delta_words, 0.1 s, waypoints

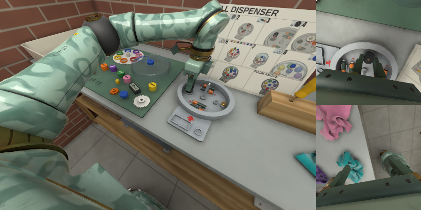R 543 112 -195, 0 100 0, -52 0 -85, 110. L 136 285 343, 0 100 -1, 57 1 82, 28. Base. Head 32 50. Camera 330, 0 77 64, 100 0 0

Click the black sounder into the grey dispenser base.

R right 0 tipaway 0 L right 1 down 12 away 1 tipleft 1 close 28 B500501500 E496501
